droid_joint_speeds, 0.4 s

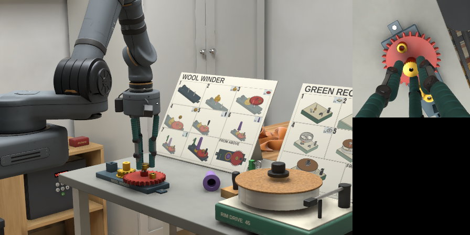R joints 44 -68 28 130 -7 26 -87, 435 10 70, 0 0 -100, -97 -25 0, 28. Torso joints 751. Base. Camera -551 -1209 482, 66 73 -18, 74 -68 -2

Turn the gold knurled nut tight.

[-0.10, 0.13, -0.03, 0.07, 0.02, -0.04, 2.03, 0.81, 0.000, 0.000, 0.000, 0.000]
